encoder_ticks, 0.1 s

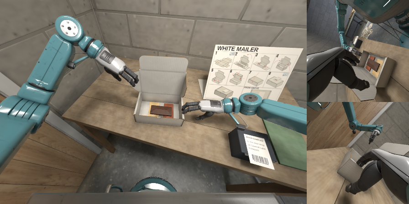R joints 63 67 -81 102 150 -38 -95, 437 -184 67, 11 49 -86, 16 85 50, 74, tips 15 3 124, 21 90 125, 4 92 125. L joints 69 28 -35 88 97 -95 -74, 512 115 216, 23 -25 -94, 48 87 -11, 65, tips 15 -7 125, 21 -86 126, 4 -87 125. Torso joints 272. Base. Head 0 52. Camera 156 0 520, 62 0 -78, 0 -100 0
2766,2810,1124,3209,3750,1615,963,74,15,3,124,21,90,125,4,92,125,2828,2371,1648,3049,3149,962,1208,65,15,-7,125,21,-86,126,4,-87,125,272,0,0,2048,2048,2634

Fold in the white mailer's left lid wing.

2779,2800,1102,3201,3719,1623,993,59,15,3,124,21,87,126,3,80,126,2891,2329,1626,2961,3141,917,1093,68,15,-5,124,21,-89,126,4,-89,125,271,0,0,2048,2049,2634
